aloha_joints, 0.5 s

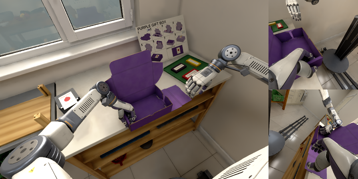R joints 14 54 -12 112 97 -84 -59, 414 -250 943, 0 13 -99, 3 99 13, 46, tips 15 16 125, 21 77 126, 4 77 125, -12 78 122, -27 79 109. L joints 67 32 -86 74 115 -83 -51, 463 122 875, -49 17 -86, 14 98 11, 3, tips 18 -38 123, 24 -57 125, 4 -56 124, -11 -56 119, -27 -58 109. Torso joints 735. Base. Camera 157 180 1440, 65 -24 -72, -43 -90 -9
[1.175, 0.559, -1.495, 1.290, 2.008, -1.443, -0.890, 0.04, 0.018, -0.038, 0.123, 0.024, -0.057, 0.125, 0.004, -0.056, 0.124, -0.011, -0.056, 0.119, -0.027, -0.058, 0.109, 0.252, 0.941, -0.216, 1.946, 1.697, -1.464, -1.030, 0.48, 0.015, 0.016, 0.125, 0.021, 0.077, 0.126, 0.004, 0.077, 0.125, -0.012, 0.078, 0.122, -0.027, 0.079, 0.109, 0.735, 0.000, 0.000, 0.000]

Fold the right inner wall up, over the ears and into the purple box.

[1.168, 0.553, -1.501, 1.276, 2.006, -1.445, -0.895, 0.00, 0.021, -0.072, 0.104, 0.019, -0.037, 0.116, 0.004, -0.050, 0.121, -0.012, -0.057, 0.120, -0.027, -0.058, 0.109, 0.070, 0.931, -0.069, 1.646, 1.893, -1.501, -1.448, 0.40, 0.015, 0.019, 0.125, 0.021, 0.074, 0.126, 0.004, 0.073, 0.125, -0.012, 0.075, 0.122, -0.028, 0.077, 0.109, 0.734, 0.000, 0.000, 0.000]
